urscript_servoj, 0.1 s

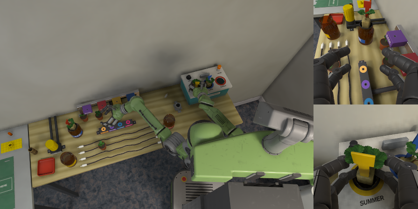R joints -40 -1 44 51 -29 -52 153, 641 121 162, 87 12 -47, 14 -99 0, 28, tips 19 -24 146, 18 20 145, -18 25 146, -18 -24 146. L joints 44 -11 58 52 111 81 -53, 356 698 188, -13 81 -57, 99 15 0, 56, tips 18 36 146, 18 -36 146, -18 -37 147, -18 36 146. Torso joints 779. Base. Camera -210 384 1446, 47 0 -88, 3 -100 2
servoj([-0.7032, -0.0154, 0.7624, 0.8876, -0.5062, -0.9051, 2.6784]) # right
rq_move(198) # right
set_thumb([0.019, -0.024, 0.146]) # right
set_index([0.018, 0.020, 0.145]) # right
set_middle([-0.018, 0.025, 0.146]) # right
set_ring([-0.018, -0.024, 0.146]) # right
servoj([0.7685, -0.1841, 1.0184, 0.9127, 1.9295, 1.4120, -0.9302]) # left
rq_move(141) # left
set_thumb([0.018, 0.036, 0.146]) # left
set_index([0.018, -0.036, 0.146]) # left
set_middle([-0.018, -0.037, 0.147]) # left
set_ring([-0.018, 0.036, 0.146]) # left
set_torso([0.779])
set_base([0.000, 0.000, 0.0000])

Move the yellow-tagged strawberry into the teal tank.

servoj([-0.7037, -0.0145, 0.7621, 0.8870, -0.5065, -0.9058, 2.6789]) # right
rq_move(146) # right
set_thumb([0.019, -0.035, 0.147]) # right
set_index([0.018, 0.034, 0.147]) # right
set_middle([-0.018, 0.035, 0.147]) # right
set_ring([-0.018, -0.036, 0.147]) # right
servoj([0.8521, -0.1312, 0.9635, 0.8852, 2.0235, 1.2486, -0.9434]) # left
set_thumb([0.018, 0.037, 0.146]) # left
set_base([0.000, 0.000, -0.0001])
